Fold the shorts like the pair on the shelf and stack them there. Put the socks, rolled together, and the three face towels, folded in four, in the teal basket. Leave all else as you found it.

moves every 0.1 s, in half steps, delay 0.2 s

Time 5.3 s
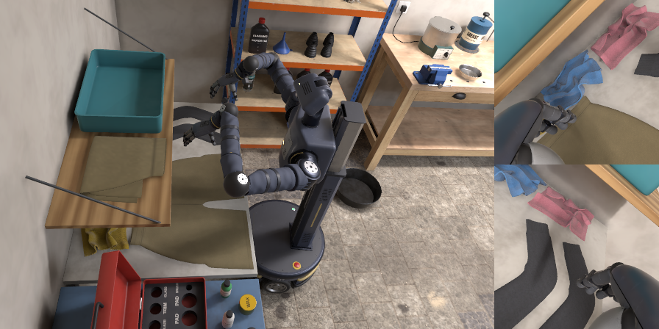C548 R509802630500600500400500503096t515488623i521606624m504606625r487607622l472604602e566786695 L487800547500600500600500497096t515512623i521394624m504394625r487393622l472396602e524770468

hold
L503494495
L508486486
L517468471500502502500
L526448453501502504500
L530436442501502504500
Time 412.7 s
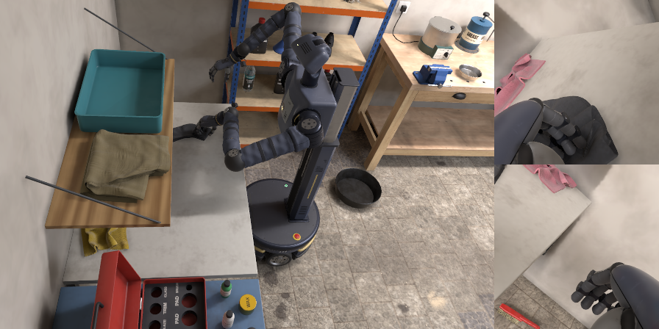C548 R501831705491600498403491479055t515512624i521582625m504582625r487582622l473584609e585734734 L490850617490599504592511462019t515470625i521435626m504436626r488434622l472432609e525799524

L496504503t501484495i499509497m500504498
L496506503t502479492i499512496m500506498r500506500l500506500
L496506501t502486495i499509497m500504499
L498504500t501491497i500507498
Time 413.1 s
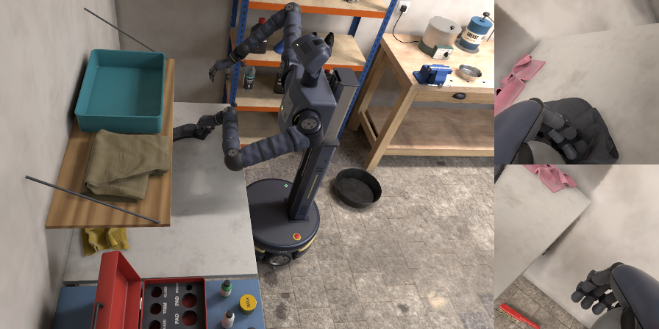C548 R501831705491600498403491479055t515512624i521582625m504582625r487582622l473584609e585734734 L489850617490599504592511462005t515461622i521442624m504440624r488441622l472441609e525799525

L498506500t501493498i500506498r500502500
Lt501496499i500505499l500501500
Lt500499500i500503500m500500501
Lt500501500i500502500m500499501r500502500
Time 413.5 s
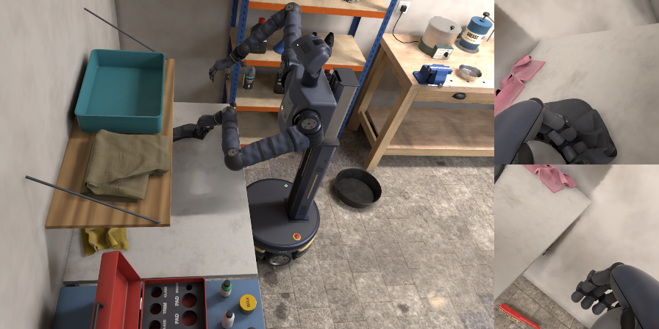C548 R501831705491600498403491479055t515512624i521582625m504582625r487582622l473584609e585734734 L489850617490599504592511462003t515461623i521443625m504443624r487445622l472443609e525799525

Lt500501501l500501500
Lt500501501i500501500
Lt500502501
Lr500502499l500501500
hold
Lt500496499i500502500m500500501
L498506500t501488496i500506498m500502500
Lt502481493i500510497m500504499
Lt502480492i499511496m500504498r500502500l501501500
Li499511496
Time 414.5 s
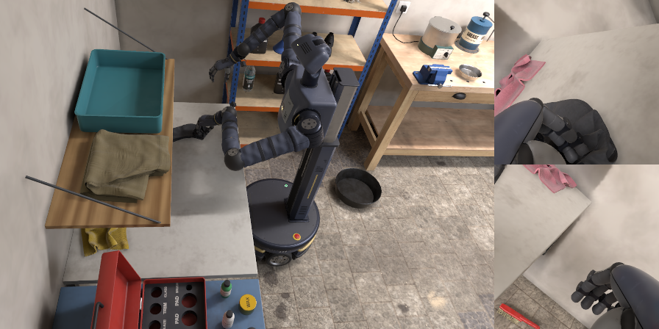C548 R501831705491600498403491479055t515512624i521582625m504582625r487582622l473584609e585734734 L488850617490599504592511462001t515461623i521445625m504444624r487446622l472445609e525799525

Lm500504499r500502500l500502500
hold
Ll500501500
Lt502481492i499512495r500502500
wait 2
Ll500501500
L498500500500500498500t503481492
L498498500499500494500
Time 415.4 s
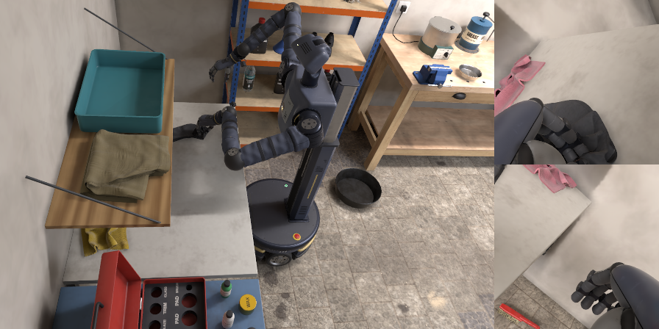C548 R501831705491600498403491479055t515512624i521582625m504582625r487582622l473584609e585734734 L488850618490599504592511462000t515459623i520444625m504446624r487449622l472447609e525799525

L494494499496500489500
L490484502493498483500m500504498
L489478504490500479500
L487480506492500477500
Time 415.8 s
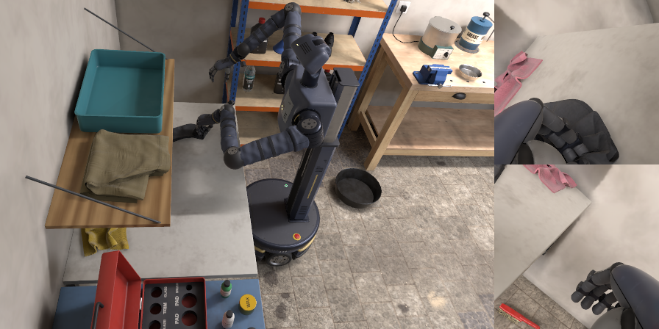C548 R501831705491600498403491479055t515512624i521582625m504582625r487582622l473584609e585734734 L487848618498600501593503463000t515459623i520444625m504446624r487449622l472448609e523797527

L485482505492500477500
L485486507490500477500
L483490505490500477500
L483494507489500475500
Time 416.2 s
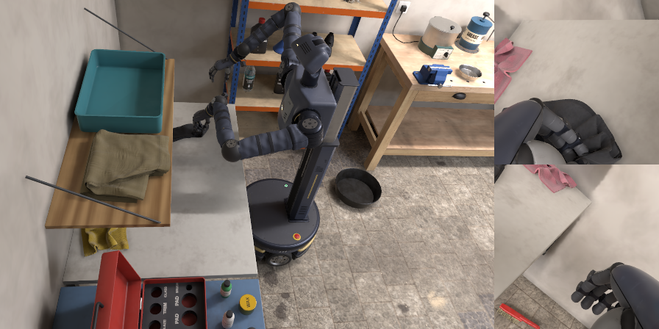C548 R501831705491600498403491479055t515512624i521582625m504582625r487582622l473584609e585734734 L485844619515599494592484463000t515459623i520444625m504446624r487449622l472448609e521792533

L483496507489500475500
L483500507492500477500
L481504507492500477500
L481506507490500477500
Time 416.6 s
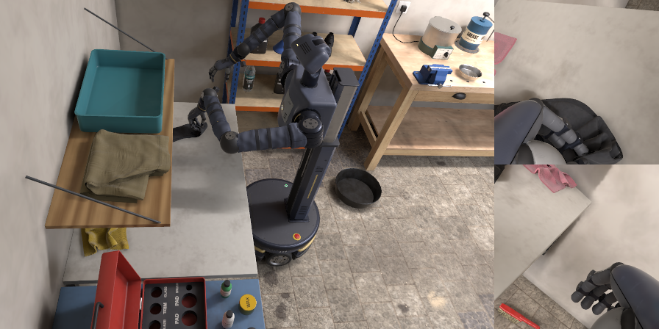C548 R501831705491600498403491479055t515512624i521582625m504582625r487582622l473584609e585734734 L482843620532594487587465465000t515459623i520444625m504446624r487449622l472448609e519790542

L481508507490500477500
L481510507490500479500
L483508507493500481500
L487506506496500487500
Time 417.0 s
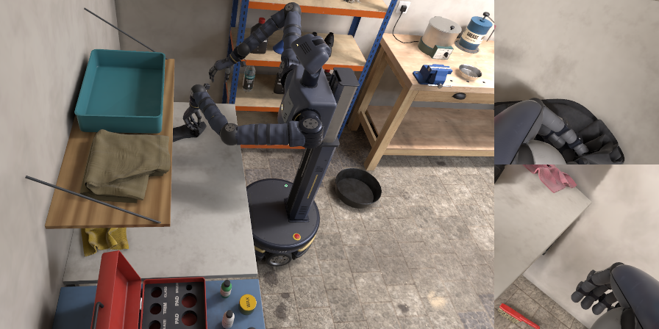C548 R501831705491600498403491479055t515512624i521582625m504582625r487582622l473584609e585734734 L479845621548586481579448468000t515459623i520444625m504446624r487449622l472448609e519789555

L492504503497500492500
hold
L500500498
hold
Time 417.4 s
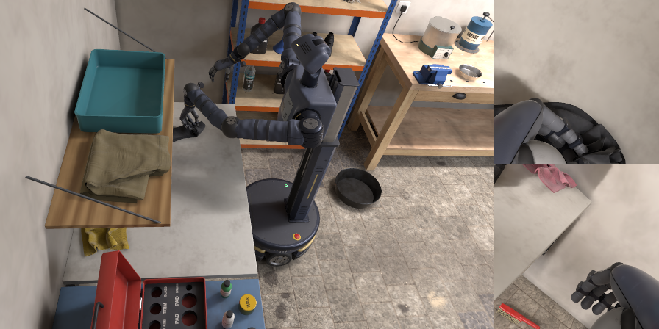C548 R501831705491600498403491479055t515512624i521582625m504582625r487582622l473584609e585734734 L477845622554581478575442469000t515459623i520444625m504446624r487449622l472448609e519788562

hold
L498498500500500502500
L494496501503498506500
L488492502504496511500
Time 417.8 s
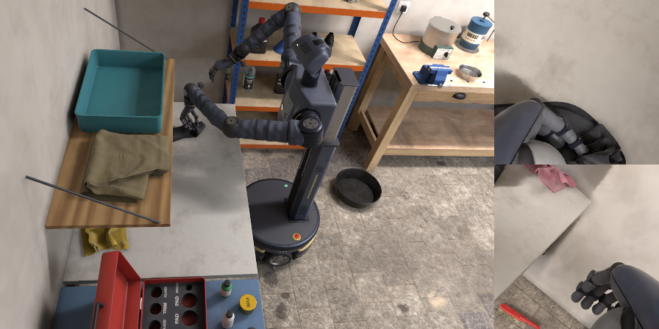C548 R501831705491600498403491479055t515512624i521582625m504582625r487582622l473584609e585734734 L477845622553582478576442469000t515459623i520444625m504446624r487449622l472448609e519788562

L484490501505494515500
L482492503507494515500
L482496503507494515500e497494482
L482500503505494515500
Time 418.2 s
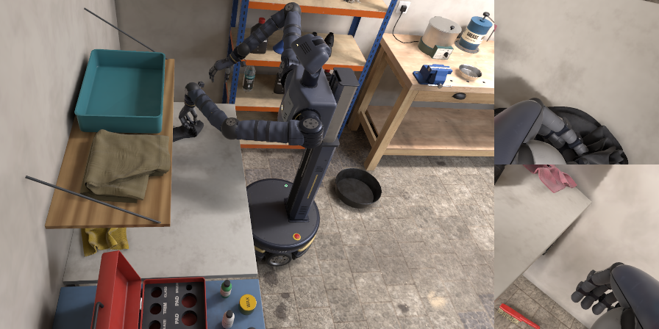C548 R501831705491600498403491479055t515512624i521582625m504582625r487582622l473584609e585734734 L473844623546587483582451470000t515458623i520444625m504446624r487449622l472448609e519788558

L484504503505494515500
L484510503504492513500
L484512503504492511500
L488510502503494508500
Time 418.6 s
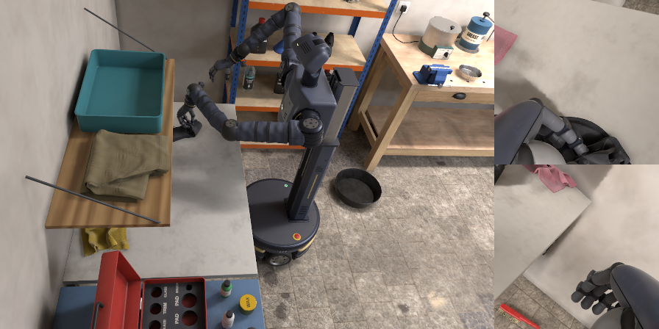C548 R501831705491600498403491479055t515512624i521582625m504582625r487582622l473584609e585734734 L469845624537592488588462473000t514458623i520444625m504446624r487449622l472448609e518787555

L492506501501496506500
hold
L500502500
hold
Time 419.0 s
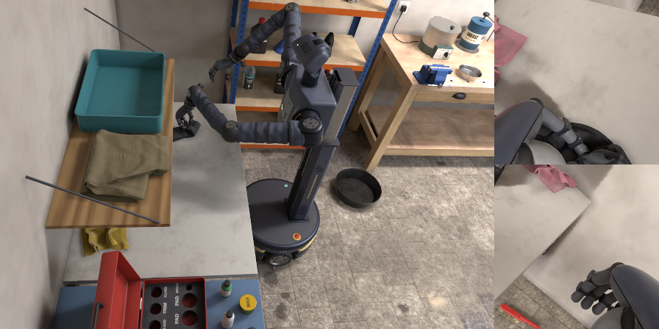C548 R501831705491600498403491479055t515512624i521582625m504582625r487582622l473584609e585734734 L467846624533594491591466475000t514458623i520444625m504446624r487449622l472448609e519788555

hold
L500500500
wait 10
Lt503485493i500510496m500501499r500498500l500498500
L500500500502500502500t502499498i501500499m500494501r500491500l499491501
L498498500503500506500t501515501i501488500m500485501r500481500l499482501
L498498500503500508500t500520502i501484500m500485501l500482500
L496498499501500508500t500522502i500484501m500487501r501490499
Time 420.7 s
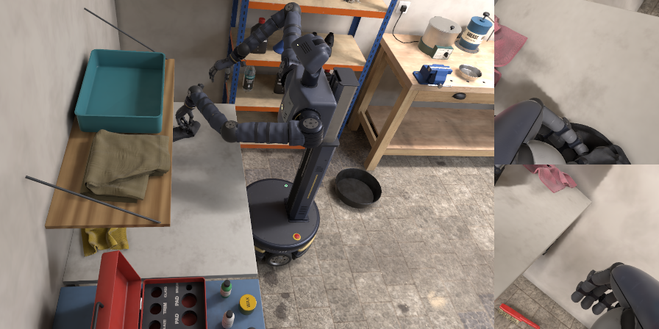C548 R501831705491600498403491479055t515512624i521582625m504582625r487582622l473584609e585734734 L467847624532594491591467475001t515459622i520443625m504443624r487445622l472443610e519789554

L496498499502500510500t500511501i500493501r500493500l501493499
L496498501504500509500t500503500i500498500r500496500
L496498501504500509500
L494496501504500509500
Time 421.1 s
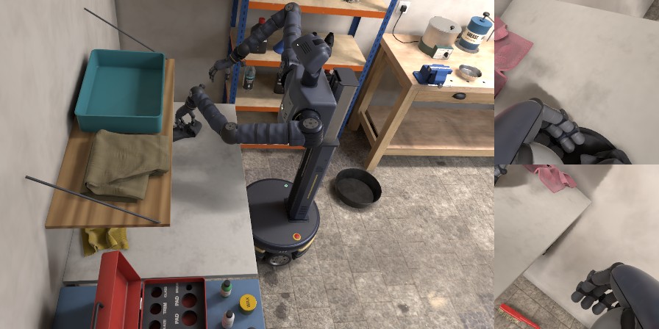C548 R501831705491600498403491479055t515512624i521582625m504582625r487582622l473584609e585734734 L466846624525596493593474474037t515480624i521427626m504428625r487429621l472426609e518789551

L492496501504500511500
L490496502504500511500
L488496502502500512500
L488494502502500512500
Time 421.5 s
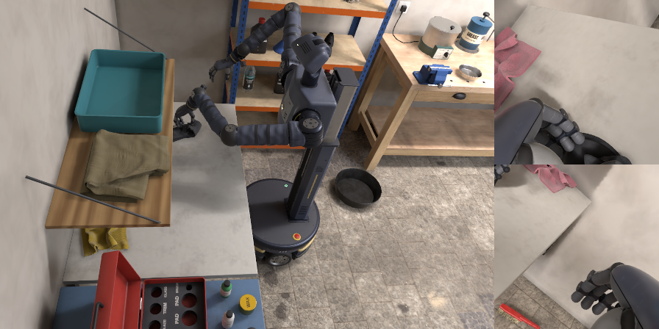C548 R501831705491600498403491479055t515512624i521582625m504582625r487582622l473584609e585734734 L464846625518598496595482474036t515479624i521427625m504427625r487427622l472425609e519789549

L492492501504500513500
L496490501505498515500e499492482
L502484500505498515500
L506472499505498517500
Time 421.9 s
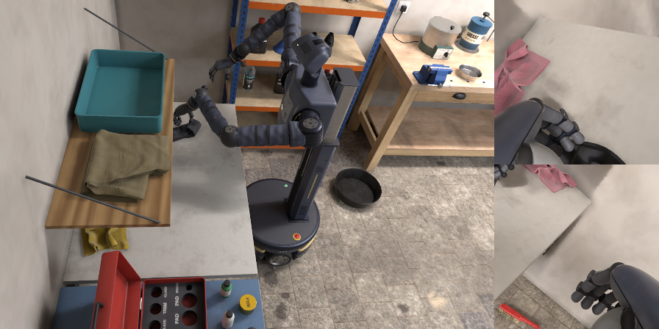C548 R501831705491600498403491479055t515512624i521582625m504582625r487582622l473584609e585734734 L462844625508600498596491474036t515479624i521427625m504427625r487427622l472425609e518789547

L508466497506498521500
L509468496506498521500
L513472496506498519500
L526478495504496520500
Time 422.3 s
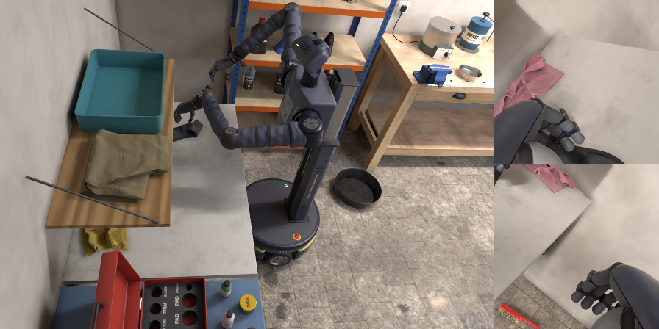C548 R501831705491600498403491479055t515512624i521582625m504582625r487582622l473584609e585734734 L463838625492600503597508475036t515479624i521427625m504427625r487427622l472425609e518787541

L537482491504496520500
L549486489506496519500
L554488486506494519500e505506473
L547492488502494514500e503502483
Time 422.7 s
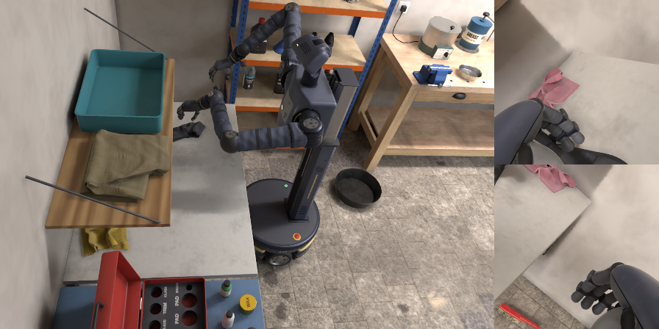C548 R501831705491600498403491479055t515512624i521582625m504582625r487582622l473584609e585734734 L468833624479598505595521478036t515479624i521427625m504427625r487427622l472425609e519788535

L529494493501496508500e502502489
L514500498
hold
hold
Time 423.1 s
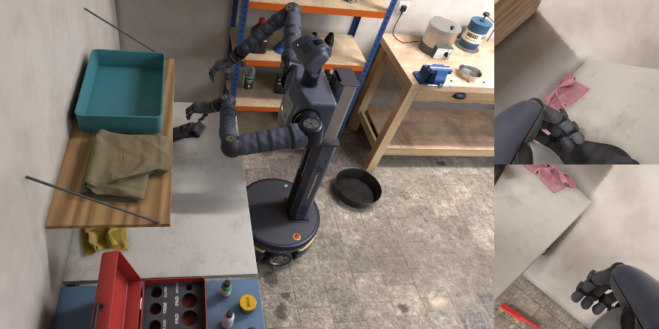C548 R501831705491600498403491479055t515512624i521582625m504582625r487582622l473584609e585734734 L476832622470595507593531482036t515479624i521427625m504427625r487427622l472425609e520789533

hold
L504504497500502502500t500503500i500497500m500497500r500497500l500497500
L509508496500506502500
L517518491498508502500
L520522488499510504500
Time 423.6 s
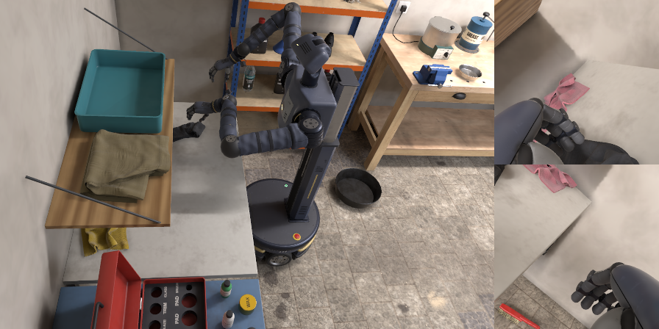C548 R501831705491600498403491479055t515512624i521582625m504582625r487582622l473584609e585734734 L477833622470595507593531481039t515480624i521426625m504426625r487426622l472424609e520789532

L523526490501512504500
L521526490500512502500
L515526493500508502500
L511526494500506502500e504506491
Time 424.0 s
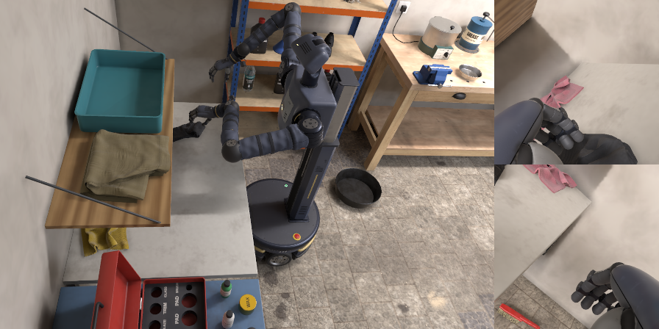C548 R501831705491600498403491479055t515512624i521582625m504582625r487582622l473584609e585734734 L481837620468594509590533474042t515482624i521424625m504424625r487425622l472422609e522792527

L506524497e503506495
L502520498
L500522500
L498522500
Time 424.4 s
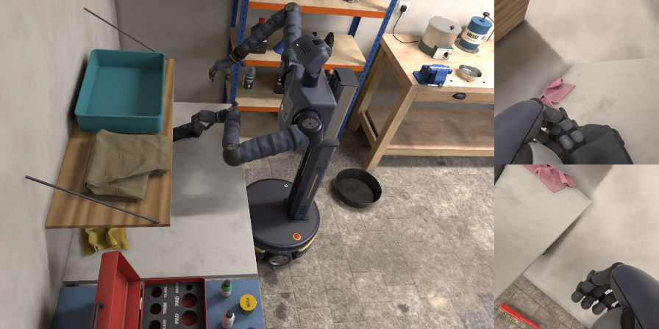C548 R501831705491600498403491479055t515512624i521582625m504582625r487582622l473584609e585734734 L483843619467594511589534470042t515482624i521424625m504424625r487425622l472422609e523795526

L498520500
L496518501
L496514501
L498510500
